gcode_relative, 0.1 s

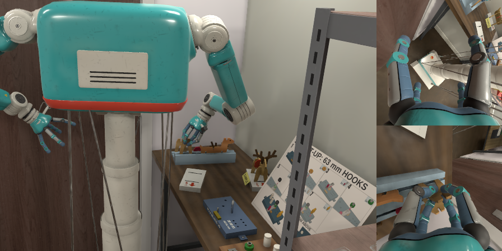R 389 -245 882, -7 50 -86, 62 70 35, 11, tips 0 -12 123, 12 0 124, 0 12 124, -12 0 124. L 254 267 944, 23 -68 -70, 25 -66 71, 126, tips 0 73 123, 73 0 123, 0 -73 123, -73 0 123. Base. Camera -1166 -149 1519, 94 -6 -34, -5 -100 4

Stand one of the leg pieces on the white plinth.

T1 G91 G1 X0.0 Y0.0 Z0.0 A0.0 B0.0 C0.0 S0.0
T1 M100 (thumb) 0.0 11.8 -7.7
T1 M100 (index) -17.7 0.0 -11.6
T1 M100 (middle) 0.0 -17.6 -11.5
T1 M100 (ring) 17.6 0.0 -11.6
